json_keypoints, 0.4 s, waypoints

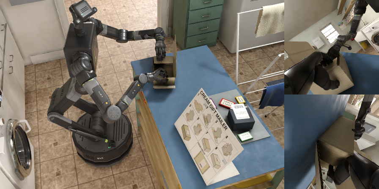R 558 -99 60, 94 -11 -31, 10 99 -5, 0, tips 18 37 107, 19 51 107, 7 45 62, -10 43 56, -22 42 51. L 497 94 71, -2 -65 -76, 2 76 -65, 65, tips 15 -7 124, 21 -87 125, 4 -87 125, -12 -87 122, -27 -88 109. Base. Camera 402 -1499 1412, -2 68 -73, 100 -2 -4
{"right": {"points": [444.6, -85.5, 97.0, 556.7, -109.1, 60.0, 558.8, -89.3, 59.0], "thumb": [18.4, 37.3, 106.8], "index": [19.2, 51.0, 107.5], "middle": [6.6, 45.2, 62.2], "ring": [-10.0, 43.2, 55.7], "little": [-21.9, 41.8, 50.6]}, "left": {"points": [499.7, 172.0, 162.0, 497.7, 125.7, 43.5, 495.8, 61.6, 98.8], "thumb": [15.1, -7.4, 124.3], "index": [21.0, -86.7, 125.2], "middle": [4.1, -87.5, 124.9], "ring": [-12.2, -86.7, 121.8], "little": [-27.2, -88.1, 109.1]}, "base": [0.0, 0.0, 0.000]}

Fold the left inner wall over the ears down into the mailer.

{"right": {"points": [444.1, -86.1, 91.2, 556.8, -109.7, 56.0, 558.8, -89.8, 55.0], "thumb": [21.4, 57.1, 92.8], "index": [23.3, 35.0, 95.4], "middle": [6.6, 44.4, 62.8], "ring": [-10.2, 43.5, 55.6], "little": [-21.1, 41.0, 51.3]}, "left": {"points": [499.7, 149.3, 166.3, 497.6, 121.8, 44.6, 495.8, 61.6, 77.7], "thumb": [15.0, -17.9, 124.4], "index": [20.9, -79.1, 125.2], "middle": [3.9, -82.0, 124.9], "ring": [-12.2, -78.0, 121.9], "little": [-27.6, -80.3, 109.1]}}
